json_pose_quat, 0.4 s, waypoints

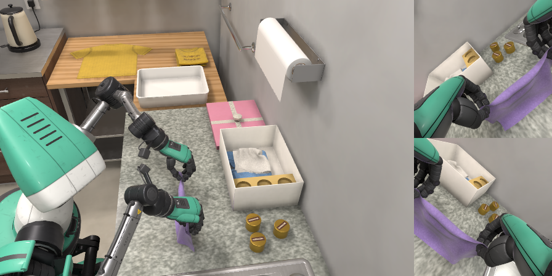R 524 -109 116, 3 8 -100, 98 18 4, 0, tips 16 40 122, 21 53 124, 4 53 124, -13 50 122, -28 52 109. L 519 68 114, 2 -7 -100, -99 14 -3, 0, tips 16 -40 122, 21 -54 124, 5 -56 124, -12 -52 122, -27 -54 109. Base. Camera 498 -669 890, 11 76 -64, 99 -13 0
{"right": {"position": [0.524, -0.109, 0.116], "rotation": [0.013, -0.640, -0.767, -0.039], "gripper": 0.000, "thumb": [0.016, 0.040, 0.122], "index": [0.021, 0.053, 0.124], "middle": [0.004, 0.053, 0.124], "ring": [-0.013, 0.050, 0.122], "little": [-0.028, 0.052, 0.109]}, "left": {"position": [0.519, 0.068, 0.114], "rotation": [0.016, 0.657, -0.753, 0.033], "gripper": 0.000, "thumb": [0.016, -0.040, 0.122], "index": [0.021, -0.054, 0.124], "middle": [0.005, -0.056, 0.124], "ring": [-0.012, -0.052, 0.122], "little": [-0.027, -0.054, 0.109]}, "base": [0.000, 0.000, 0.000]}

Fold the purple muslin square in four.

{"right": {"position": [0.504, -0.109, 0.134], "rotation": [0.013, -0.611, -0.790, -0.039], "thumb": [0.016, 0.043, 0.121], "index": [0.021, 0.050, 0.123], "middle": [0.004, 0.052, 0.124], "ring": [-0.013, 0.051, 0.122], "little": [-0.027, 0.053, 0.109]}, "left": {"position": [0.487, 0.068, 0.133], "rotation": [0.014, 0.681, -0.731, 0.035], "thumb": [0.016, -0.042, 0.121], "index": [0.021, -0.052, 0.124]}}
